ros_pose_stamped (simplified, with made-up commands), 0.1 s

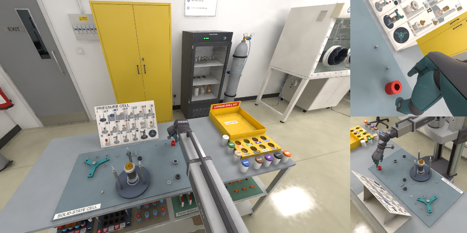R 746 228 81, 11 -14 -98, 78 63 0, 31, tips 15 13 122, 15 82 123, 6 37 86, -9 31 78, -18 32 70. Base. Camera 42 176 757, 82 4 -57, 5 -100 0
pose: {position: {x: 0.7460, y: 0.2279, z: 0.0808}, orientation: {x: 0.430, y: 0.899, z: -0.039, w: 0.080}}
gripper: {position: 0.0309}
thumb: {thumb_x: 0.0150, thumb_y: 0.0134, thumb_z: 0.1218}
index: {index_x: 0.0151, index_y: 0.0820, index_z: 0.1231}
middle: {middle_x: 0.0061, middle_y: 0.0365, middle_z: 0.0864}
ring: {ring_x: -0.0087, ring_y: 0.0313, ring_z: 0.0783}
little: {little_x: -0.0182, little_y: 0.0322, little_z: 0.0700}
base: {forward: 0.0000, left: 0.0000, turn_left: 0.000}

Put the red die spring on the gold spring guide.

pose: {position: {x: 0.7489, y: 0.2256, z: 0.0653}, orientation: {x: 0.429, y: 0.899, z: -0.039, w: 0.081}}
gripper: {position: 0.0312}
thumb: {thumb_x: 0.0150, thumb_y: 0.0129, thumb_z: 0.1218}
index: {index_x: 0.0150, index_y: 0.0820, index_z: 0.1231}
middle: {middle_x: 0.0060, middle_y: 0.0360, middle_z: 0.0859}
ring: {ring_x: -0.0087, ring_y: 0.0312, ring_z: 0.0779}
little: {little_x: -0.0179, little_y: 0.0320, little_z: 0.0696}
base: {forward: 0.0002, left: -0.0002, turn_left: 0.000}
